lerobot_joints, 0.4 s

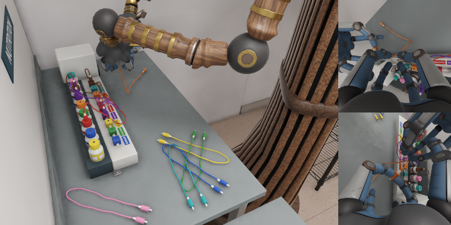R joints 32 28 -61 73 71 -76 10, 650 35 1056, -10 73 -67, 99 13 0, 6, tips 0 -13 162, 115 0 177, -3 12 161, -116 0 177. L joints 61 12 -63 96 46 -85 -22, 638 127 1066, 20 -59 -78, -84 31 -45, 28, tips 0 24 179, 24 0 179, 0 -24 179, -24 0 179. Torso joints 708. Base. Camera 219 988 1562, 19 -75 -63, -97 -24 1
{"right_j1.pos": 31.7, "right_j2.pos": 28.1, "right_j3.pos": -60.9, "right_j4.pos": 73.3, "right_j5.pos": 70.9, "right_j6.pos": -75.5, "right_j7.pos": 10.4, "right_grip.pos": 3, "right_thumb_x.pos": 0.0, "right_thumb_y.pos": -13.5, "right_thumb_z.pos": 161.9, "right_index_x.pos": 115.2, "right_index_y.pos": 0.0, "right_index_z.pos": 176.9, "right_middle_x.pos": -2.7, "right_middle_y.pos": 12.1, "right_middle_z.pos": 161.1, "right_ring_x.pos": -115.7, "right_ring_y.pos": -0.2, "right_ring_z.pos": 177.2, "left_j1.pos": 60.8, "left_j2.pos": 11.7, "left_j3.pos": -63.5, "left_j4.pos": 95.7, "left_j5.pos": 46.1, "left_j6.pos": -84.7, "left_j7.pos": -21.7, "left_grip.pos": 15, "left_thumb_x.pos": 0.0, "left_thumb_y.pos": 23.8, "left_thumb_z.pos": 179.1, "left_index_x.pos": 24.0, "left_index_y.pos": 0.0, "left_index_z.pos": 178.7, "left_middle_x.pos": 0.1, "left_middle_y.pos": -24.2, "left_middle_z.pos": 178.8, "left_ring_x.pos": -24.0, "left_ring_y.pos": 0.2, "left_ring_z.pos": 178.9, "t1.pos": 707.5, "forward.pos": 0.0, "left.pos": 0.0, "turn_left.pos": 0.0}

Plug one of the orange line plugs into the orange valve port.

{"right_j1.pos": 24.2, "right_j2.pos": 31.4, "right_j3.pos": -59.3, "right_j4.pos": 64.8, "right_j5.pos": 77.0, "right_j6.pos": -75.1, "right_j7.pos": 2.9, "right_grip.pos": 0, "right_thumb_x.pos": 0.0, "right_thumb_y.pos": 4.2, "right_thumb_z.pos": 146.1, "right_index_x.pos": 115.2, "right_index_y.pos": 0.0, "right_index_z.pos": 176.9, "right_middle_x.pos": -0.3, "right_middle_y.pos": -14.6, "right_middle_z.pos": 136.4, "right_ring_x.pos": -115.6, "right_ring_y.pos": -0.2, "right_ring_z.pos": 177.3, "left_j1.pos": 59.2, "left_j2.pos": 10.1, "left_j3.pos": -63.3, "left_j4.pos": 99.0, "left_j5.pos": 45.1, "left_j6.pos": -84.6, "left_j7.pos": -16.9, "left_grip.pos": 15, "left_thumb_x.pos": 0.0, "left_thumb_y.pos": 24.5, "left_thumb_z.pos": 178.9, "left_index_x.pos": 24.6, "left_index_y.pos": 0.0, "left_index_z.pos": 178.7, "left_middle_x.pos": -0.1, "left_middle_y.pos": -24.2, "left_middle_z.pos": 179.4, "left_ring_x.pos": -24.4, "left_ring_y.pos": 0.3, "left_ring_z.pos": 179.1, "t1.pos": 707.5, "forward.pos": 0.1, "left.pos": 0.1, "turn_left.pos": 0.0}
